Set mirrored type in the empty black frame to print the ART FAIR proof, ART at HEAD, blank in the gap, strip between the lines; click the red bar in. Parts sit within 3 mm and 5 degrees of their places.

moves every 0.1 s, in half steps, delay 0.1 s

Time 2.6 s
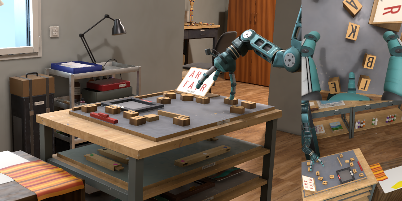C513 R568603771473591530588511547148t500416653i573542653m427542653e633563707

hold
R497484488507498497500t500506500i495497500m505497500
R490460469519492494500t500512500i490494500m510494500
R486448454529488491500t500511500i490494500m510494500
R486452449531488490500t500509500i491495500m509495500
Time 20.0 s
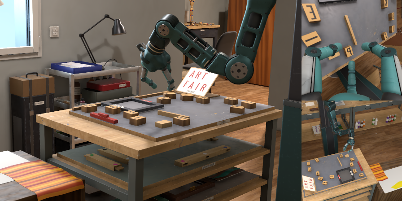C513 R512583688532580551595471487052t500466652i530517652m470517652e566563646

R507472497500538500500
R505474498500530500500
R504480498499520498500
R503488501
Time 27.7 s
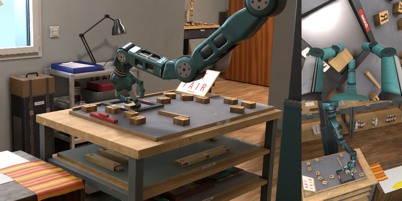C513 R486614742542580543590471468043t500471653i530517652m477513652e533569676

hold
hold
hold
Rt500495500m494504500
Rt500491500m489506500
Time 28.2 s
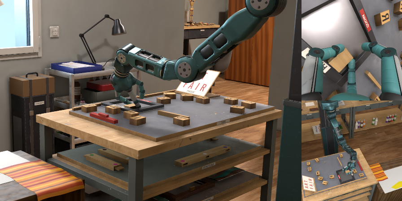C513 R486615742541580543590471468043t500472652i530517652m477514652e533570676

Rt500489499m486508499
Rt500495500m483510500
R501504497t500502500m483510501
Rt500506501m484509504
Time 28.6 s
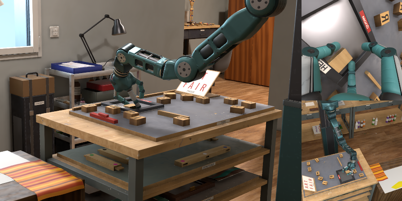C513 R485614742541580543590471468055t500462652i530517652m470517650e533569676

Rt500505500m489506505
Rm495503505
Rm499501505
Rm501499504
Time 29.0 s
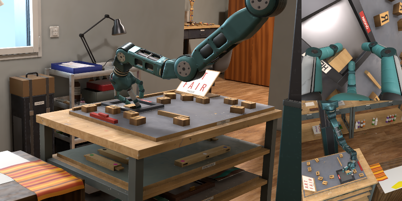C513 R485614742541580543590471468052t500467652i530517652m469518653e533569676

Rm502499502
Rm502499498
R503502501t500502500i498499500m509495497
R502488499t500508500i493496500
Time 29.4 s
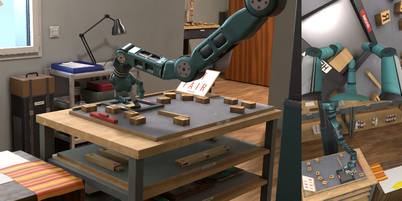C513 R485615742541580543590471468048t500467652i530517652m475515654e533569676

R502472499t500511500i490494500
R500462500t500501500i495497500
R502464499499502503500t500517492i480489489m527484484
R516472491500504515500t500533480i464479471m545474462
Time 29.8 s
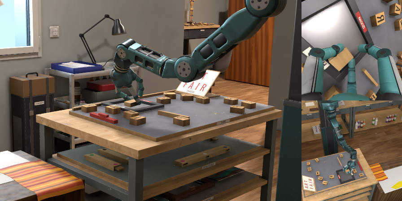C513 R486608741541581543590471468034t500470653i518511651m479512653e533569676

R533482481499506527500t500545468i458476456m550471444
R543490474498506534500t500546468i474485473m549472446
R545492473499508536500i496498502
R543496474499508536500i512507523
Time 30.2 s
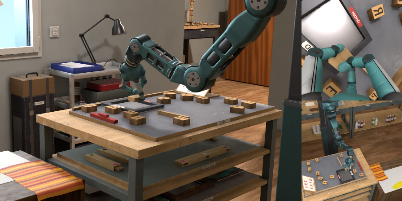C513 R492606738526587541593489465033t500471652i480489616m480511652e541577673

R543498474499508536500t500543471i512507520m549472449
R541498475499508536500t500542472i503502503m547473452
R543500474499508536500t500539476i498499494m545474459
R543500474499508536500t500535480i501501497m540477466
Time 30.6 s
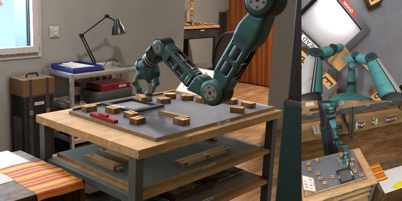C513 R501605731502592539590516459026t500471652i489494633m481511652e559589665

R543502474498506534500t500530485i509505507m536479474
R543502474496506535500t500528486i512507511m533481477
R540504473497508537500i509505507
R540506473499508536500t500532482i500500498m535479473
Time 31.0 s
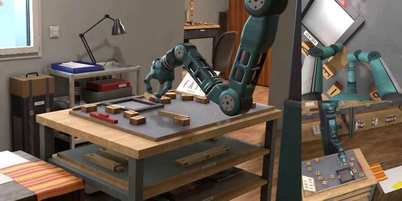C513 R508606726483591538582534455020t500470653i498499640m481511652e570593658

R543508474499508536500t500537478i490494489m541476465
R543510474499506536500t500542473i485491485m546473456
R540512473498506534500t500545470i487492487m548472450
R530512480499506527500t500545469i494496496m549472448
